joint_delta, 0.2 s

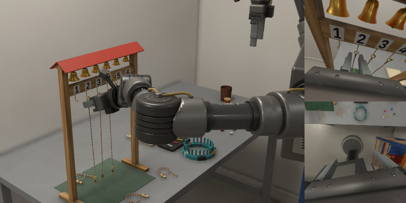R joints 153 26 -87 124 -77 64 -162, 283 -143 538, 0 0 -100, 0 -100 0, 110. L joints 94 41 -95 100 -29 -39 -67, 746 197 349, 90 -23 -38, -25 -97 0, 20. Torso joints 735. Base. Camera 49 1229 835, 39 -85 -36, -91 -42 0

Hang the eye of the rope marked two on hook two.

R500500500500500500501500 L501507501517489494510500 B500500500
